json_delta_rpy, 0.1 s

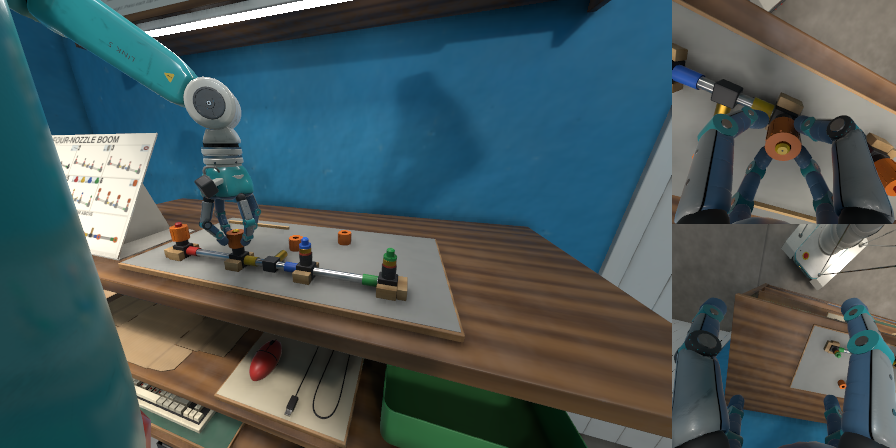R 418 -21 360, 0 0 -100, 0 100 0, 126, tips 0 -73 123, 72 0 123, 0 72 123, -72 0 123. L 268 479 78, 0 1 -100, -98 -18 -1, 32, tips 0 22 123, 28 0 123, 0 -24 123, -20 0 122. Base. Head 47 19. Camera 140 68 234, 64 69 -33, 73 -68 0

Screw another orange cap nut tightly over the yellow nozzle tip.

{"left": {"rotation": {"roll": 0.1, "pitch": 0.0, "yaw": 12.1}, "grip": 0.31, "index": {"index_x": -1.3, "index_y": 0.0, "index_z": 0.0}, "ring": {"ring_x": -1.3, "ring_y": 0.0, "ring_z": 0.0}}}
